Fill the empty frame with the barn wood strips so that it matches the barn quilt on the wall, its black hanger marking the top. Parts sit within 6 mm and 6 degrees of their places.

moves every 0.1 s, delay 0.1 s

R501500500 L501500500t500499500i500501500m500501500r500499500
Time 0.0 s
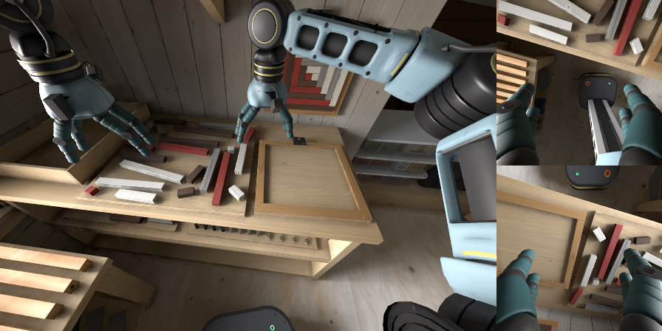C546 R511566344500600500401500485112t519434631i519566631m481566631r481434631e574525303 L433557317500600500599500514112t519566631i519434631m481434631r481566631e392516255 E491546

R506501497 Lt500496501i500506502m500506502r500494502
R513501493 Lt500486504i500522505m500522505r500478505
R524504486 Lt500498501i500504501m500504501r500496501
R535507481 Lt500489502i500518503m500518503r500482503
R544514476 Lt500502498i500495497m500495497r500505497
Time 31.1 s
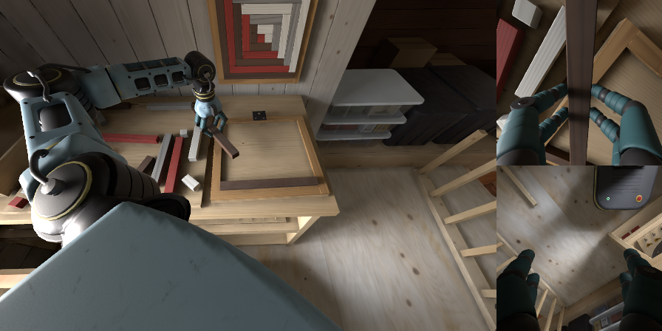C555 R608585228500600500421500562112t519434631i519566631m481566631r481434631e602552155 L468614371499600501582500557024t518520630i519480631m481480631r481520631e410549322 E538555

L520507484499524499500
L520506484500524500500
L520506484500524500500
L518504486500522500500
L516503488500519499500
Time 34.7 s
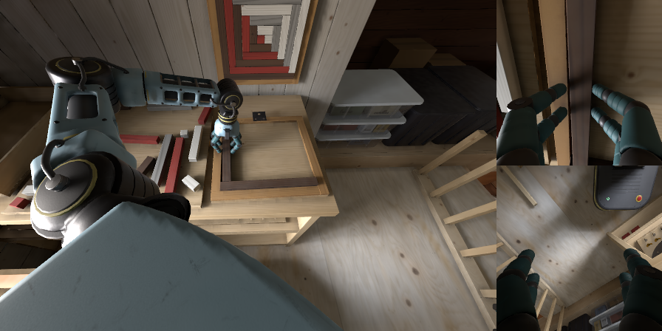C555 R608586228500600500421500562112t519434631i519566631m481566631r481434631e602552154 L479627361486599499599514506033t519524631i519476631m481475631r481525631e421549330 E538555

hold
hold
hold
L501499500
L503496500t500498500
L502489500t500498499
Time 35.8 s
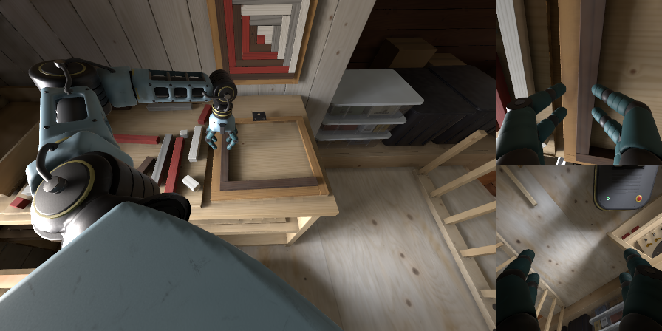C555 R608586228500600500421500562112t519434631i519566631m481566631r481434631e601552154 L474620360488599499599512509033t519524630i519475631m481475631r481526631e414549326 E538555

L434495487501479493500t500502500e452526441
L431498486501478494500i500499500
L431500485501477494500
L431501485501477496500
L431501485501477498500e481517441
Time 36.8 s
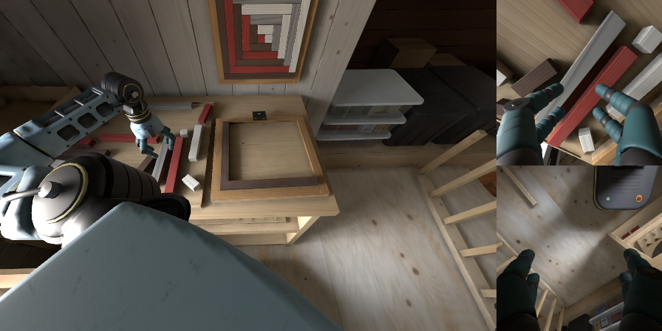C555 R608585228500600500421500562112t519434631i519566631m481566631r481434631e602552155 L421616350501600500577499564040t519528631i519472631m481472631r481528631e389563280 E538555

L431500486500478501500e500502471
L430500486500477501500e501502476
L430500485500477501500e501500481
L430501485499477501500e501500486
L431502485500477501500e500499492
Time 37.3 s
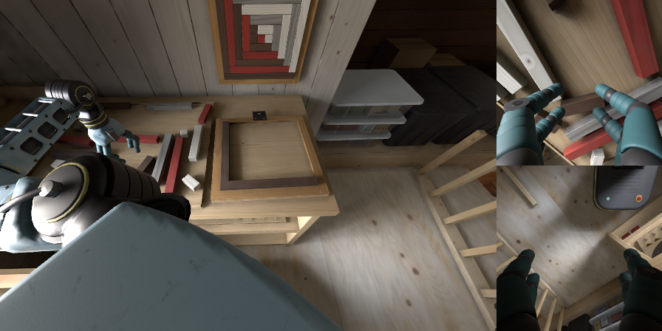C555 R609585228500600500421500562112t519434631i519566631m481566631r481434631e602552155 L390616344501600500550499587040t519528631i519472631m481472631r481528631e390565267 E538555

L432503486500478501500e500500497
L439503487500480501500
L447503489500483501500
L460501492500487502500
L471500494500491502500
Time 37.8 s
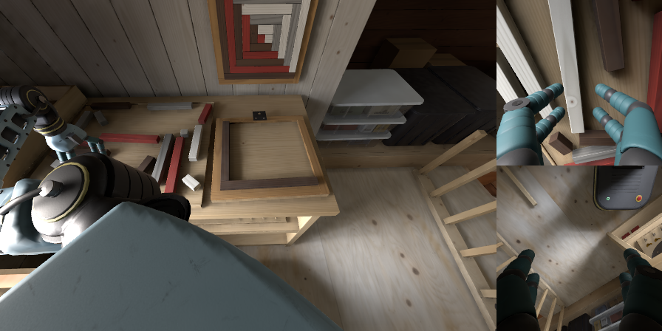C555 R609585228500600500421500562112t519434631i519566631m481566631r481434631e602552155 L365618339502600500524499597040t519528631i519472631m481472631r481528631e389564267 E538555

L483500496500495502500
hold
L497500499500499501500
hold
hold
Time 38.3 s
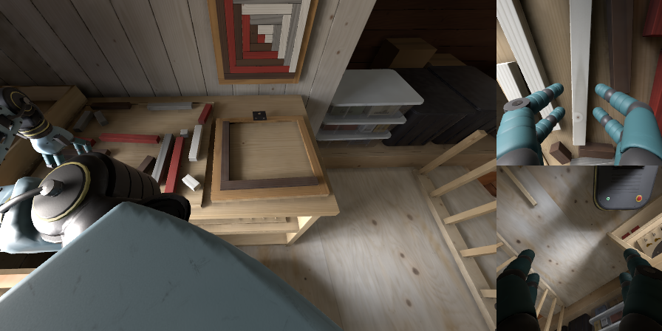C555 R609585228500600500421500562112t519434631i519566631m481566631r481434631e602552155 L359618338500600500517500598040t519528631i519472631m481472631r481528631e389563267 E538555

hold
hold
hold
L501499501
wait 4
L500509499
L500517499
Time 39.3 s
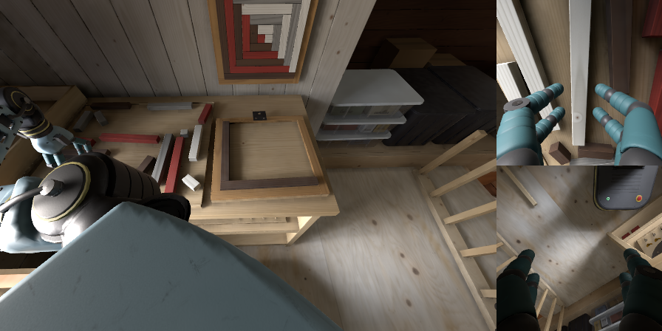C555 R609585228500600500421500562112t519434631i519566631m481566631r481434631e602552155 L359618338500600500517500598040t519528631i519472631m481472631r481528631e389563268 E538555

L500523500
L500522500e502510502
L500520500
L500518499t500495500i500505500m500505500r500494500
L500512499
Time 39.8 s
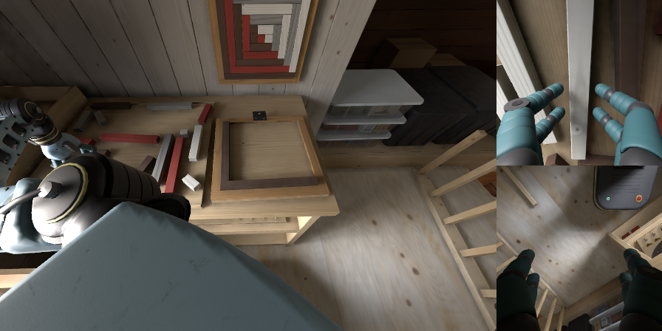C555 R609585228500600500421500562112t519434631i519566631m481566631r481434631e602552155 L359626338500600500517500598040t519528631i519472631m481472631r481528631e390566268 E538555

L500507500t500495500i500505500m500505500
Lt500495500i500505500m500505500r500494500
Lt500496500i500505500m500505500r500499500
Lt500498500i500505500m500505500
Lt500496499i500507498m500507498r500492498
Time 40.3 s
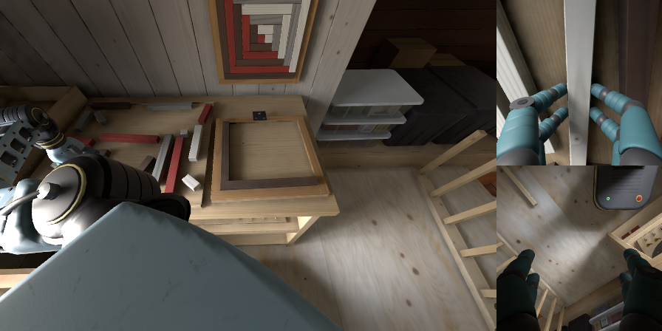C555 R609585228500600500421500562112t519434631i519566631m481566631r481434631e602552155 L359629338500600500517500598027t518522631i519479631m481479632r481522632e390567269 E538555

Lt500491497i500513495m500514495r500483494
Lt500487495i500519492m500520492r500478491
L501495500r500479492
L501486499
L505475501
L513466504e498492498
L528466509500499500500e499495498
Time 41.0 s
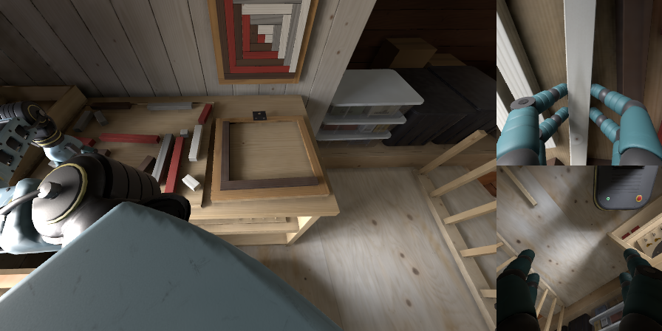C555 R609585228500600500421500562112t519434631i519566631m481566631r481434631e602552155 L359624338500600500517500598024t519520630i519480631m481480631r481520631e390565268 E538555

L544473515500498500500
L557483520
L564491522499497499500e500502510
L567497523499497499500e500503516
L568499523500497499500e501505522
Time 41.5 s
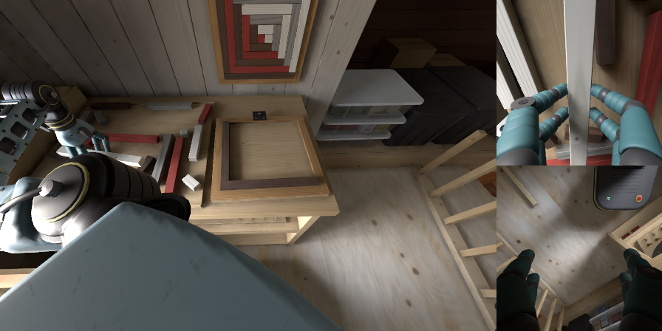C555 R609585228500600500421500562112t519434631i519566631m481566631r481434631e602552155 L379615345499600500515500599024t519520630i519480631m481480631r481520631e389565270 E538555

L568500524500497499500e501502525
L568499523e502502529
L568499523500497499500
L568499523
L568499523500497499500e506494541
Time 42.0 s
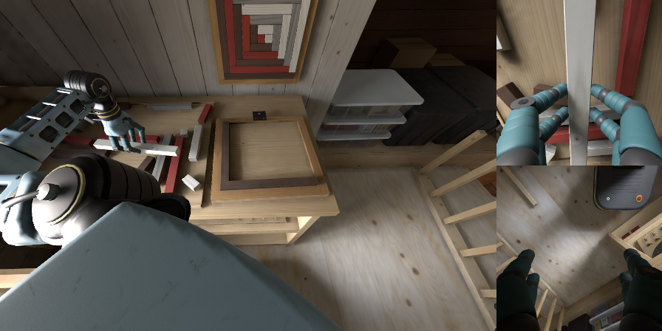C555 R609585228500600500421500562112t519434631i519566631m481566631r481434631e602552155 L404616354499600500511500599024t519520630i519480631m481480631r481520631e390565279 E538555

L568499523500497499500e509493545
L568499523501497499500e512490547
L568499523501497499500e516486550
L568499523501497499500e520483551
L567499523500497499500
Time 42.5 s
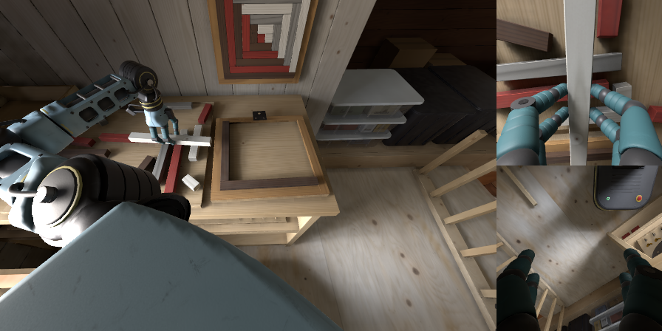C555 R608585228500600500421500562112t519434631i519566631m481566631r481434631e602551155 L432615363499600500507500600024t519520630i519480631m481480631r481520631e394561297 E538555

L567499523500497499500
L567498523
L568499523501497499500
L568498523501497499500
L568499523501497499500
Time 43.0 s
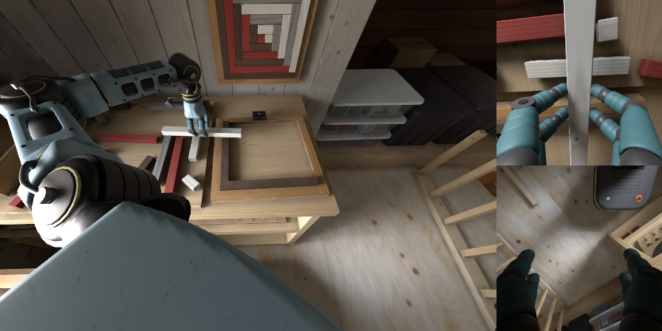C555 R608585228500600500421500562112t519434631i519566631m481566631r481434631e602552155 L462616374499600499503501600024t519520630i519480631m481480631r481520631e410549323 E538555

L568498523501497499500
L568499522501497499500
L568500522501497499500e565487529
L568502523501497499500
L567504524
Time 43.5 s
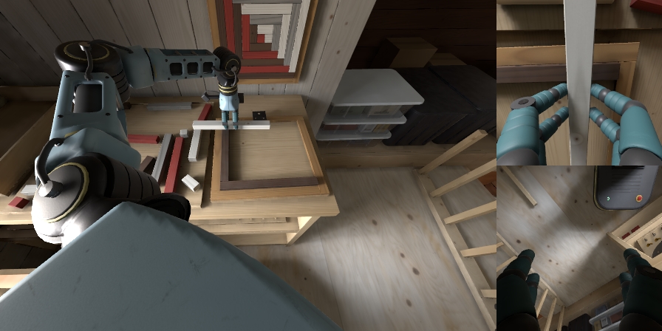C555 R608585228500600500421500562112t519434631i519566631m481566631r481434631e602552154 L487616382499600499499501600024t519520630i519480631m481480631r481520631e430543335 E538555

L563506522502498499500
L556506518502498499500
L545504514502498499500
L534502511
L522500507501499499500
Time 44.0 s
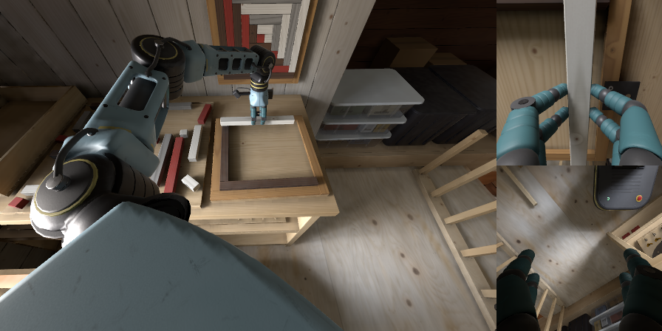C555 R608585228500600500421500562112t519434631i519566631m481566631r481434631e601552154 L513618391500600499495501600024t519520630i519480631m481480631r481520631e460546340 E538555

L511500504
hold
hold
hold
hold
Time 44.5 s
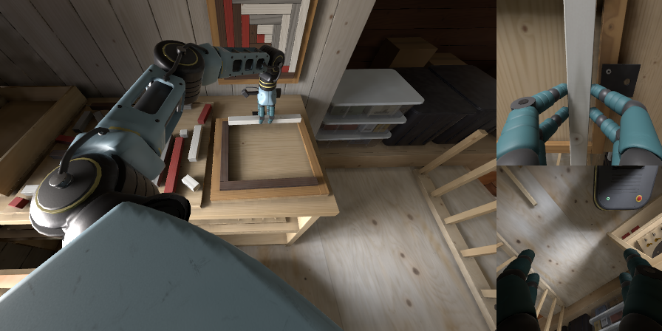C555 R608585228500600500421500562112t519434631i519566631m481566631r481434631e601552154 L517619393500600500495500600024t519520630i519480631m481480631r481520631e464547339 E538555

hold
hold
hold
L498498499
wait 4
L501505499
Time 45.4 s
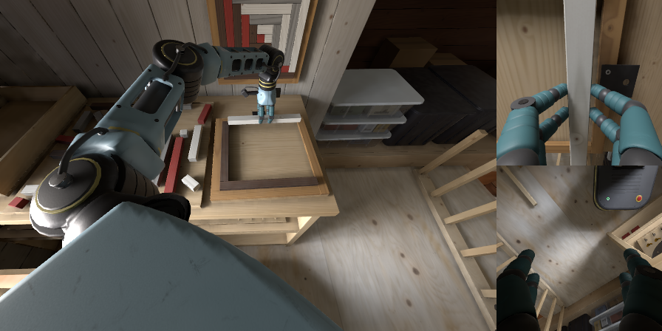C555 R608585228500600500421500562112t519434631i519566631m481566631r481434631e601552154 L517618392500600500495500600024t519520630i519480631m481480631r481520631e464546340 E538555

L502510499
L502514499
L501513499
L498509499t500489497m500520492r500481493
L496506499
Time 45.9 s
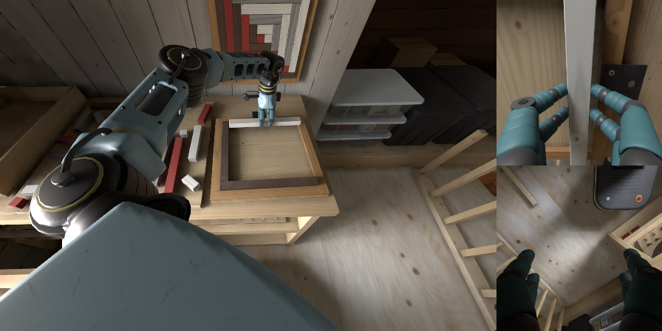C555 R608585228500600500421500562112t519434631i519566631m481566631r481434631e601552154 L518623392500600500495500600024t519520630i519480631m481480631r481520631e465549339 E538555

L495506499
L497508499
L499510499
L500509500
L500506500
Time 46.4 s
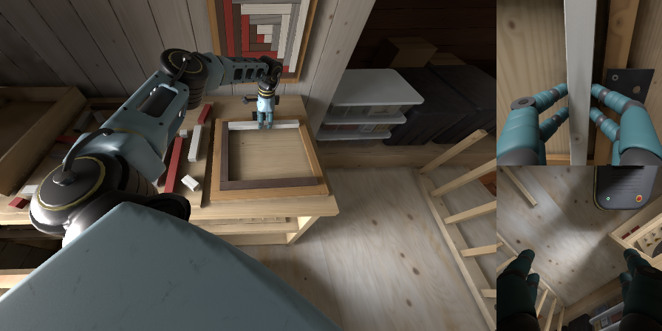C555 R608585228500600500421500562112t519434631i519566631m481566631r481434631e601552154 L517626392500600500495500600024t518520631i519480631m481480631r481520631e465550339 E538555

hold
hold
hold
L499499498t500492497i500514495m500515494r500485495
L499499497502500500500t500497499i500505498m500505498r500495498
L499497497509500501500t500501500i500499500m500499500r500501500
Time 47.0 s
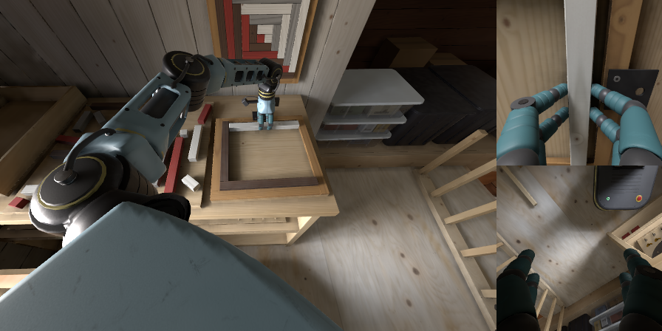C555 R608585228500600500421500562112t519434631i519566631m481566631r481434631e601552154 L517628392500600500495500600025t518521630i519480631m481480631r481521631e465551339 E538555

L499496499515500501500t500503500i500497500m500497500r500503500
L499496503514500501500t500504500i500497500m500497500r500503500
L499497508
L498498512t500501500
L499500512r500501500
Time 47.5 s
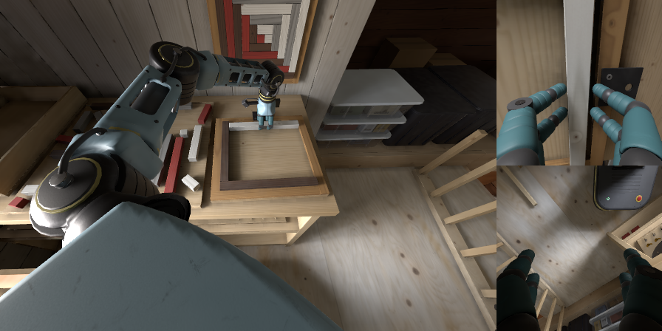C555 R608585228500600500421500562112t519434631i519566631m481566631r481434631e601552155 L517626395499599515495485599033t518525631i519476631m481476631r481524631e462548340 E538555

L499500509
L499499506
hold
hold
hold
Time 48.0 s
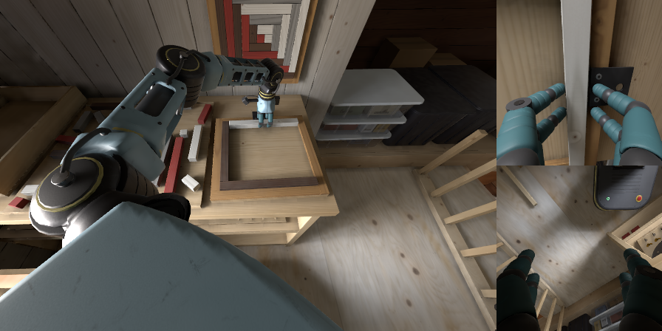C555 R608585228500600500421500562112t519434631i519566631m481566631r481434631e601552154 L517626397499599514495485599034t518525631i519475631m481475631r481525631e464549340 E538555

hold
L499499498
L499496497
L498488496i500502500m500502500
L496480496499500500500
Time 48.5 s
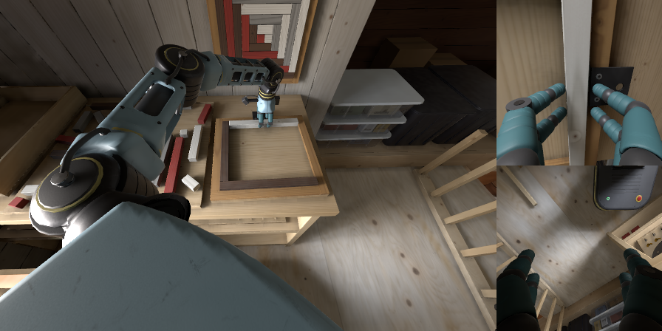C555 R608585228500600500421500562112t519434631i519566631m481566631r481434631e601552154 L517625397499599515495485599033t518525631i519475631m481475631r481525631e463548340 E538555

L485474493498500500500i500501500m500499500r500501500
L470474488496500499500i500499500
L453480482494500499500t500501500e450484497
L441488476492500499500e441488493
L434496473491500500500i500499500
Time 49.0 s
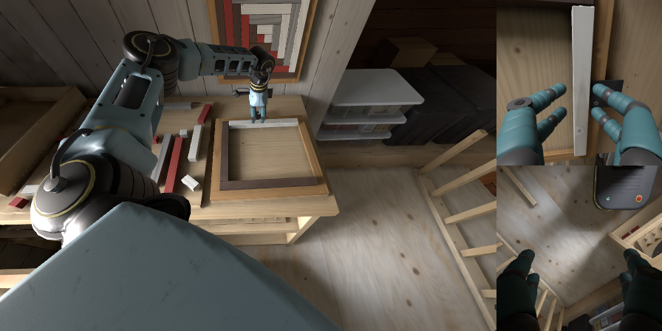C555 R608585228500600500421500562112t519434631i519566631m481566631r481434631e601552154 L504616392500600510495490599034t518525631i519475631m481474631r481525631e447541339 E538555

L431499472491500500500
L431500471493500500500
L432500470494500500500
L432500470
L432500470
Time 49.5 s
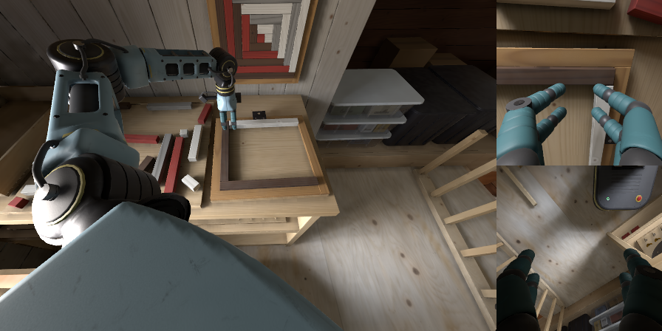C555 R608585228500600500421500562112t519434631i519566631m481566631r481434631e602552154 L477616380501600502495498600035t518526631i519475631m481474631r481525631e420544330 E538555

L431500470
L432500470
L432501469
L432501469499501501500
L432500469
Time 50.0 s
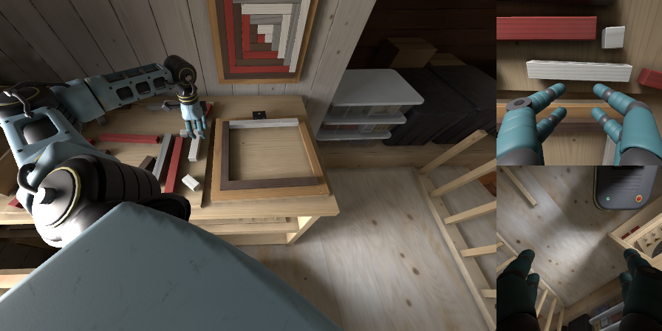C555 R608585228500600500421500562112t519434631i519566631m481566631r481434631e602552155 L452616370501600501495499600035t518526631i519475631m481474631r481525631e403553314 E538555

L432500469
L432500468e480520443
L432500468
L432500468
L432500467e492507447
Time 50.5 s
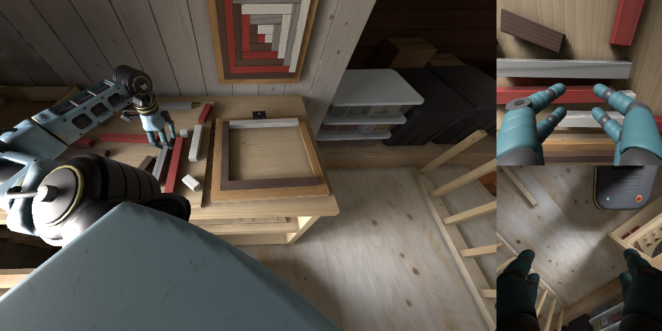C555 R608585228500600500421500562112t519434631i519566631m481566631r481434631e602552155 L424616358501600501496499600035t518526631i519475631m481474631r481525631e392563290 E538555

L432500467e496507451
L433500467e498503454
L433500467e500500459
L433500467e499487463
L433500467
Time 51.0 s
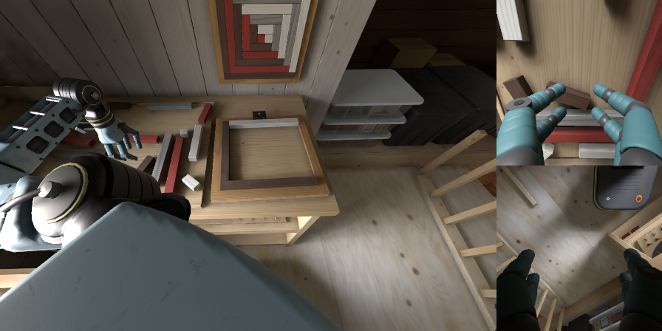C555 R609585228500600500421500562112t519434631i519566631m481566631r481434631e602552155 L397616345501600501496499600035t518526631i519475631m481474631r481525631e389565270 E538555

L433500466
L434500467
L434501466e500478483
L435502467e499466488
L436502467e498464494
